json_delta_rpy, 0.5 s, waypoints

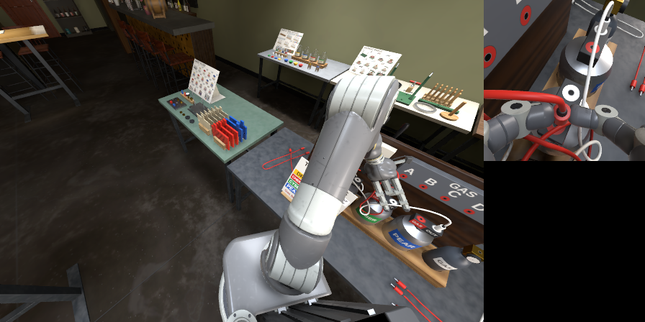R 239 -575 1042, -48 -55 -68, -80 59 9, 11, tips 0 -21 158, 30 108 170, 0 13 160, -30 101 174. Base. Camera 15 142 1669, 62 -12 -77, -19 -98 0

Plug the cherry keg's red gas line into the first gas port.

{"arm": {"position": {"x": 0.3, "y": -0.3, "z": 1.7}, "rotation": {"roll": 0.0, "pitch": 0.0, "yaw": -0.1}, "grip": 0.00, "thumb": {"thumb_x": 0.0, "thumb_y": 15.7, "thumb_z": -8.1}, "index": {"index_x": 0.0, "index_y": 0.3, "index_z": 0.1}, "middle": {"middle_x": 0.0, "middle_y": -22.5, "middle_z": -14.0}, "ring": {"ring_x": 0.0, "ring_y": -4.8, "ring_z": 1.8}}}
